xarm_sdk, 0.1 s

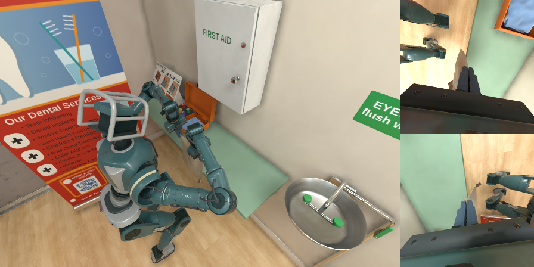R 326 -197 204, 14 1 -99, -98 -14 -14, 2. L 325 16 210, 15 1 -99, 99 0 15, 2. Base. Camera -4 -684 935, 41 60 -69, 81 -59 -4
right.set_servo_cartesian([326.4, -196.9, 204.2, -172.2, -0.8, -82.2])
right.set_gripper_position(14)
left.set_servo_cartesian([325.0, 16.2, 209.6, 171.7, -0.3, 90.3])
left.set_gripper_position(13)
base.move(0.0, 0.0, 0.0)

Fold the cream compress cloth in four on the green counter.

right.set_servo_cartesian([329.5, -197.2, 184.4, -171.5, -0.9, -82.3])
right.set_gripper_position(0)
left.set_servo_cartesian([329.2, 16.3, 190.4, 170.3, -0.2, 90.3])
left.set_gripper_position(1)
base.move(-0.1, 0.1, 0.0)
